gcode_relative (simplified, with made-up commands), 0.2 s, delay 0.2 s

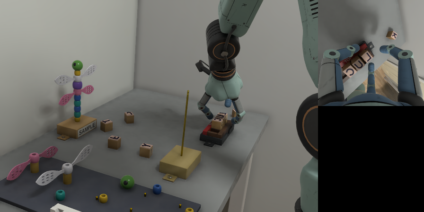R 259 -293 51, 5 -51 -86, -82 -51 26, 55, tips 0 -39 146, 28 16 145, -31 19 146. Base. Camera -33 668 407, 43 -84 -34, -87 -48 7

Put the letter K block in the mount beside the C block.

G91 G1 X-1.0 Y-9.5 Z10.3 A0.1 B-6.2 C-1.4 S60.9
M100 (thumb) 0.0 2.0 0.9
M100 (middle) -1.2 -0.4 0.4
